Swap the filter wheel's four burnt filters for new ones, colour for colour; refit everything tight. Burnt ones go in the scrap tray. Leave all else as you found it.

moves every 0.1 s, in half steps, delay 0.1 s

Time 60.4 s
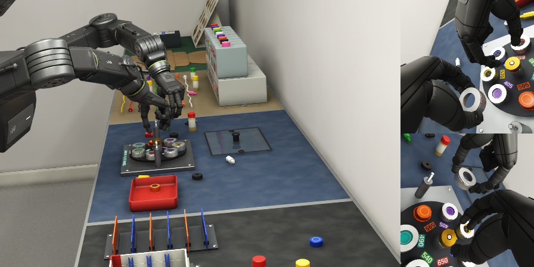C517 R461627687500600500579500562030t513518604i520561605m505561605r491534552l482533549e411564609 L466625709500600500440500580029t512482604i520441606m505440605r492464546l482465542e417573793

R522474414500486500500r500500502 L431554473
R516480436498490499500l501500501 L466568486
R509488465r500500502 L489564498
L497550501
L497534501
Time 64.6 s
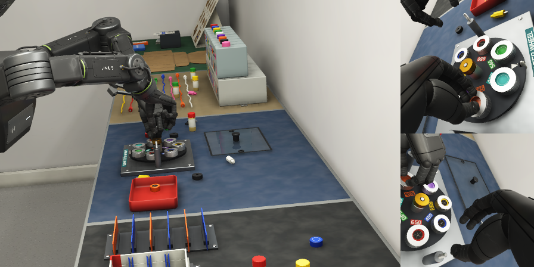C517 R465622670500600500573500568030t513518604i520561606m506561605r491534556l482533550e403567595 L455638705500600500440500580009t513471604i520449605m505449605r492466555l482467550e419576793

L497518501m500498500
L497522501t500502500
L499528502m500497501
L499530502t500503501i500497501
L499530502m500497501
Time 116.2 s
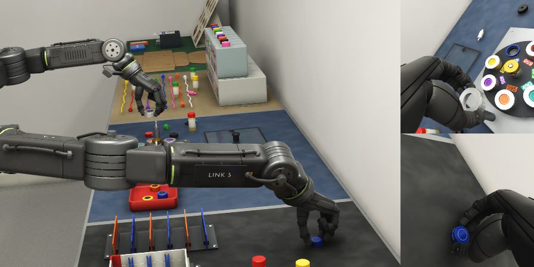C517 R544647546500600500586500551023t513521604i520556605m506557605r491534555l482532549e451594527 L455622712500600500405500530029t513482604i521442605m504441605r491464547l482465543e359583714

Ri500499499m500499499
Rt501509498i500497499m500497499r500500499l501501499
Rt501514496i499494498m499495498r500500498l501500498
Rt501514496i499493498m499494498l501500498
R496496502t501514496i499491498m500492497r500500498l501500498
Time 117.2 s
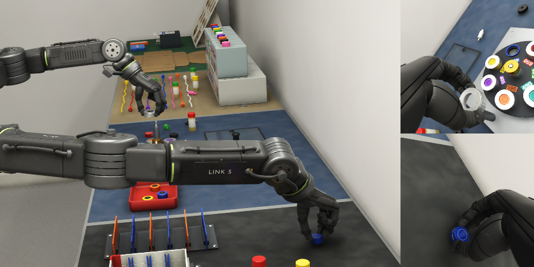C517 R544644546500600500586500551018t513523604i520554606m505554605r492534551l482533546e451593527 L455622712500600500405500530029t513482605i520441606m505441605r491464547l482465543e359583714

R479402531500490500500e496458492
R460414567500478500500e491462484
R441442598500468500500r500501498l500501499e489472481
R429470619500462500500e493486486
R424488627500458500500e494490494
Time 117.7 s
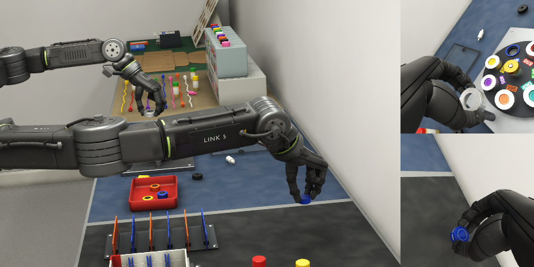C517 R539626556500600500580500560018t513523604i520554606m505554605r492534549l482534544e449585523 L455622712500600500405500530029t513482605i520441606m505441605r491464547l482465543e359582714

R423496632500456500500e504494508
R423498632502456501500
R423498632502456501500
R423500632502456501500
R423500632502456501500
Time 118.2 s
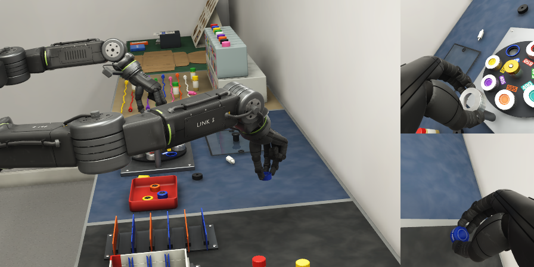C517 R523625585501600500556500583018t513523604i520554606m505554605r492535547l482535543e449584524 L455622712500600500405500530029t513482605i520441606m505441605r491464547l482465543e359582714

R423500632501456503500e526492558
R423500632501456503500e524488564
R423500632502456501500
R423500632502456501500
R424498630502456501500
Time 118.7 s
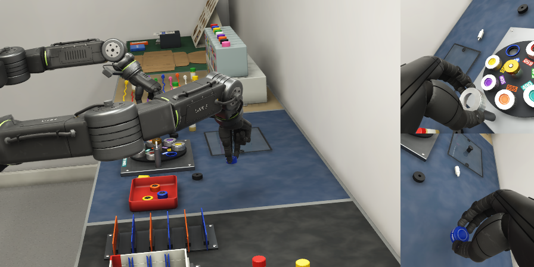C517 R506625615500600500525500597018t513523604i520554606m505554605r492535547l482535543e454582535 L455622712500600500405500530029t513482605i520441606m505441605r491464547l482465543e359582714

R424498630502458501500e519496597
R425498628500458500500
R425498628501458498500
R424498627503458499500
R424500627502458501500m500494498r500501499l500501500
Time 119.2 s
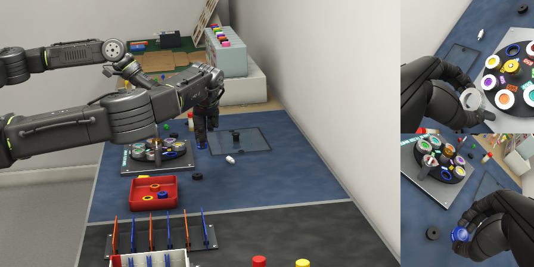C517 R490625645500600499491501600018t513523604i520554606m505554605r492535547l482535543e458582557 L455622712500600500405500530029t513482605i520441606m505441605r491464547l482465543e359582714

R425500628502458501500e482510637
R425506628500458500500e468514645
R434524612501462498500e461522633
R447550585501470498500
R466566550503482499500
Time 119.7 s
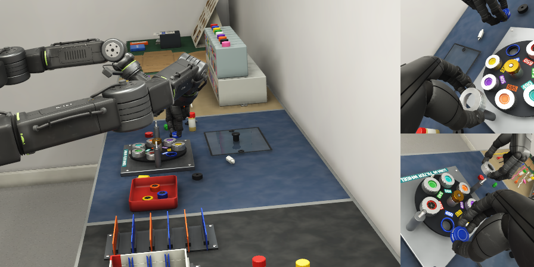C517 R473627674500600499459500591018t513523604i520554606m505554605r492536547l482535543e453585587 L455622712500600500405500530029t513482605i520441606m505441605r491464547l482465543e359582715

R484564520
R495552504
R499538497
R498524496
hold
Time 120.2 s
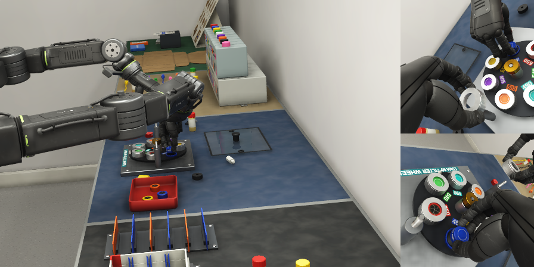C517 R469640681500600500452500588018t513523604i520554606m505554605r492536547l482535543e450593595 L455622712500600500405500530029t513482605i520441606m505441605r491464547l482465543e359582715

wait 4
R499500497
R501500496
hold
hold
Ri498491497
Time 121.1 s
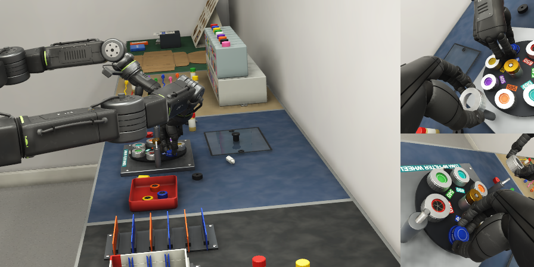C517 R469641680500600500452499588018t513523604i520554606m505554605r492536547l482535543e450594594 L455622712500600500405500530029t513482605i520441606m505441605r491464547l482465543e359582715

R498500496
hold
R498498496
R498496496
R498494499
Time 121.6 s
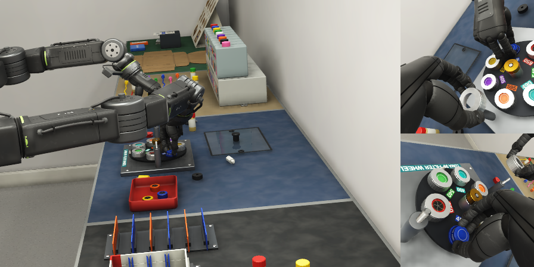C517 R469641680500600500452499588018t513523604i520554605m505554605r492536547l482535543e450594594 L455622712500600500405500530029t513482605i520441606m505441605r491464547l482465543e359582715

R499494502
R498494503
R497498501
R498502499
R498504499
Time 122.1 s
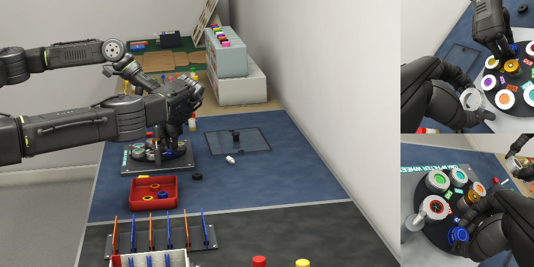C517 R469641681500600500452500588018t513523604i520554605m505554605r492536547l482535543e450593595 L455622712500600500405500530029t513482605i520441606m505441605r491464547l482465543e359582715

hold
hold
hold
R498498499
R498494499
R499494502
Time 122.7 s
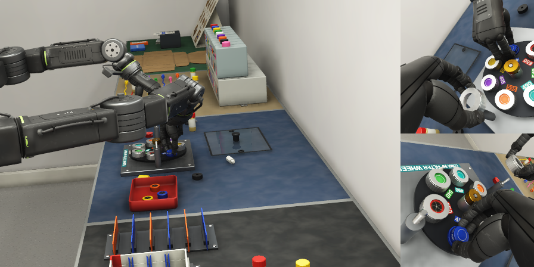C517 R469641681500600500452500588018t513522604i520553605m505553605r492536547l482535543e450594595 L455622712500600500405500530029t513482605i520441606m505441605r491464547l482465543e359582714

R499494504
R498498503
hold
R497504501t500515496m500497499
R497506501
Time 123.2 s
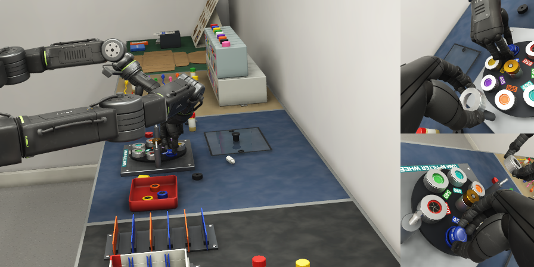C517 R470641681500600500452500588018t513522604i520553605m505552604r492536547l482535543e449594596 L455622712500600500405500530029t513482605i520441606m505441605r491464547l482465543e359582714

hold
hold
hold
R497500501
R497498501
R497496501
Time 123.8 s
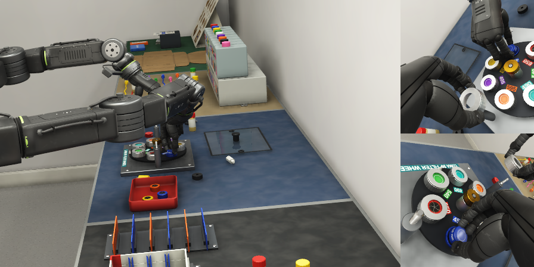C517 R470641681500600500452500588018t513522604i520553605m505551604r492536547l482535543e449594597 L455622712500600500405500530029t513482605i520441606m505441605r491464547l482465543e359582714

R496496502
R496500502
R496502502
R497504501t499515496m501499500
R497506501
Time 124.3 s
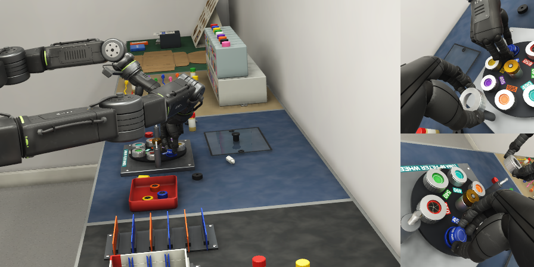C517 R470641682500600500452500588018t513522604i520553605m505551604r492536547l482535543e449594597 L455622712500600500405500530029t513482605i520441606m505441605r491464547l482465543e359582714

hold
hold
hold
R497500501
R497498501
hold
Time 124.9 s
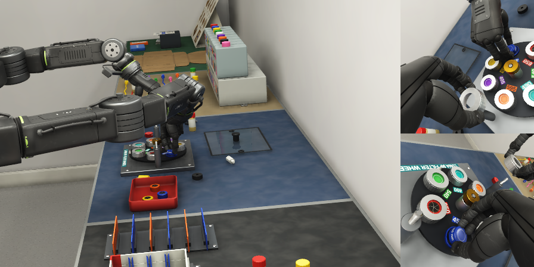C517 R470641682500600500452500588018t513522604i520553605m506551605r492536547l482535543e449594597 L455622712500600500405500530029t513482605i520441606m505441605r491464547l482465543e359582714

R497498501
R497500501
R497502501
R497504501
R497506501
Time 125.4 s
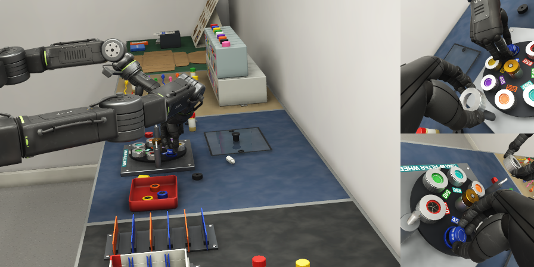C517 R470641682500600500452500588018t513522604i520553605m506551605r492536547l482535543e449594597 L455622712500600500405500530029t513482605i520441606m505441605r491464547l482465543e359582714

hold
hold
hold
R498498499
R498492496501500498500
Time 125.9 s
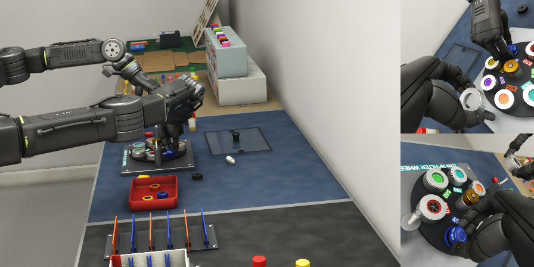C517 R470641682500600500452500588018t513522604i520553605m506551605r492536547l482535543e449594597 L455622712500600500405500530029t513482605i520441606m505441605r491464547l482465543e359582714

R498490496506502492500t501516495e513486477
R496490492513504485500
R495492487520504477500
R492498487525504474500t501495503i501506502m499502501r500498509l501497507
R493500488525504474500t502493504i502508503m499503501
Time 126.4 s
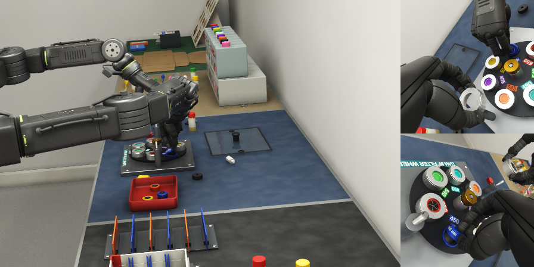C517 R470639681511599509454497589005t511532602i519547603m506550605r492536547l482535543e453591590 L455622712500600500405500530029t513482605i520441606m505441605r491464547l482465543e359582715

R494502491521504480500t502492503
Rt501497501i500502500r500500502
Rt500500499
hold
Ri500499500
R498494499t500501500
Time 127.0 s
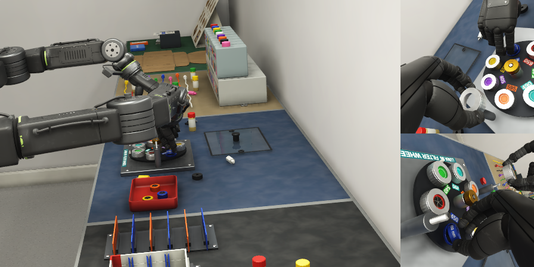C517 R470639680522596519455492589016t513525604i520554605m505553605r492534555l482532550e456590580 L455622712500600500405500530029t513482605i520441606m505441605r491464547l482465543e359582715

R498490499
R497484501497502505500
R498482503491502510500
R500482507484504516500
R499484512480506523500
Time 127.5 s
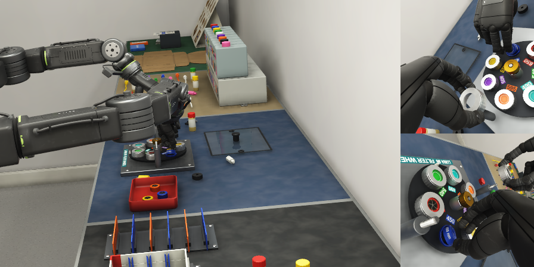C517 R470637681518597516457494590015t513526604i520553605m505553606r492534555l482532550e455590581 L455622712500600500405500530029t513482605i520441606m505441605r491464547l482465543e359582715

R499486512478506526500
R498488511479506527500
R497490508485504519500
hold
hold
